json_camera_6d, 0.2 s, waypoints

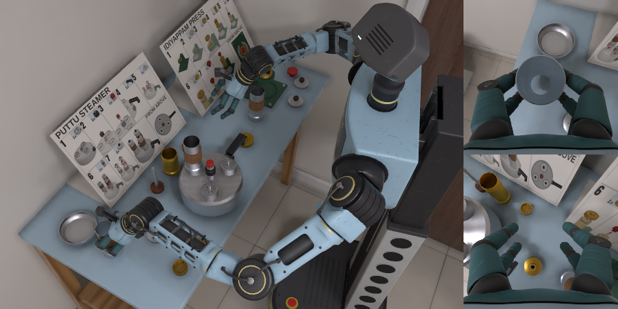R -42 -165 1528, -56 52 64, -2 -79 62, 66, tips 18 -41 131, 19 41 131, -19 41 131, -19 -41 131. L -338 226 1289, -60 37 71, 25 -76 60, 42, tips 19 29 131, 19 -29 131, -19 -29 131, -19 29 131. Base. Camera 2022, 0 -62 -79
{"right": {"position": [-0.042, -0.165, 1.528], "rotation": [-0.827, -0.337, -0.451, -0.017, -0.786, 0.618], "gripper": 0.066, "thumb": [0.018, -0.041, 0.131], "index": [0.019, 0.041, 0.131], "middle": [-0.019, 0.041, 0.131], "ring": [-0.019, -0.041, 0.131]}, "left": {"position": [-0.338, 0.226, 1.289], "rotation": [-0.764, -0.534, -0.362, 0.248, -0.761, 0.600], "gripper": 0.042, "thumb": [0.019, 0.029, 0.131], "index": [0.019, -0.029, 0.131], "middle": [-0.019, -0.029, 0.131], "ring": [-0.019, 0.029, 0.131]}, "base": [0.000, 0.000, 0.000]}

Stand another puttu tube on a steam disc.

{"right": {"position": [-0.042, -0.165, 1.528], "rotation": [-0.826, -0.337, -0.451, -0.017, -0.786, 0.618], "gripper": 0.066, "thumb": [0.018, -0.041, 0.131], "index": [0.019, 0.040, 0.131], "middle": [-0.019, 0.041, 0.131], "ring": [-0.019, -0.041, 0.131]}, "left": {"position": [-0.290, 0.181, 1.275], "rotation": [-0.729, -0.625, -0.279, 0.396, -0.718, 0.573], "gripper": 0.027, "thumb": [0.019, 0.014, 0.127], "index": [0.019, -0.005, 0.124], "middle": [-0.019, -0.005, 0.124], "ring": [-0.019, 0.006, 0.124]}, "base": [0.000, 0.000, 0.000]}
